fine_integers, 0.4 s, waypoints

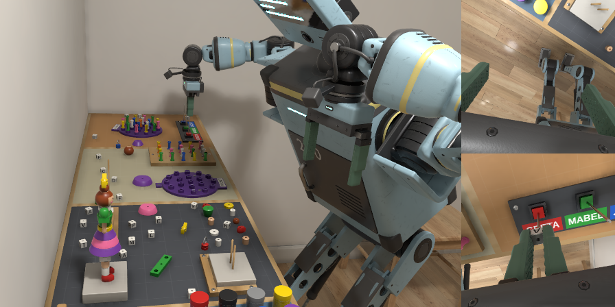R 148 -691 103, 0 0 -100, -31 -95 0, 13. L 321 244 280, 0 0 -100, 0 -100 0, 110. Base. Camera 876 809 576, -49 -80 -35, -86 50 8
14761,-69054,10328,-31010,4865,-36,1291,32087,24400,28026,31403,20,-2,11000,0,0,0

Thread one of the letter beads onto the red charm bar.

14755,-69135,7804,-31015,4863,-39,693,32097,24440,28022,31403,20,-3,11000,6,0,0
